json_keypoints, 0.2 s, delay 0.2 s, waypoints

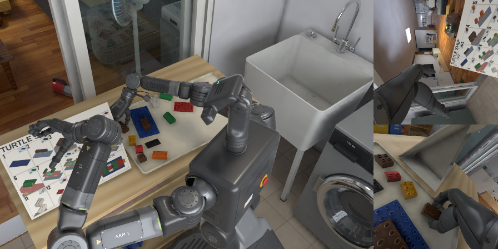R 613 -79 26, 0 0 -100, 12 99 0, 34, tips 15 22 124, 24 71 125, 6 71 125, -10 40 66, -21 39 60. L 425 372 412, 37 69 -63, -92 36 -15, 96, tips 15 12 123, 21 -106 124, 4 -106 125, -13 -107 122, -28 -104 102. Base. Camera -268 670 1201, 40 -57 -72, -80 -60 4
{"right": {"points": [612.5, -78.7, 146.2, 609.3, -105.7, 26.2, 615.8, -52.3, 26.1], "thumb": [14.9, 22.1, 124.0], "index": [23.5, 71.3, 125.0], "middle": [6.1, 70.5, 125.3], "ring": [-9.9, 40.1, 66.1], "little": [-21.0, 39.1, 59.8]}, "left": {"points": [381.0, 289.1, 486.6, 371.6, 392.3, 402.8, 478.6, 351.0, 420.2], "thumb": [15.1, 12.0, 123.1], "index": [21.1, -105.7, 124.2], "middle": [4.0, -106.2, 125.3], "ring": [-12.5, -106.9, 121.5], "little": [-28.1, -104.4, 102.2]}, "base": [0.0, 0.0, 0.000]}

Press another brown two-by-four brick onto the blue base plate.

{"right": {"points": [612.7, -79.1, 146.3, 609.4, -102.9, 26.3, 615.8, -55.0, 26.3], "thumb": [14.9, 23.1, 125.1], "index": [23.6, 64.4, 125.1], "middle": [6.1, 67.3, 125.4], "ring": [-10.0, 40.4, 66.0], "little": [-21.4, 39.1, 58.6]}, "left": {"points": [381.4, 288.8, 486.4, 372.2, 392.0, 402.6, 479.2, 350.6, 420.2]}, "base": [-0.1, -0.1, 0.000]}
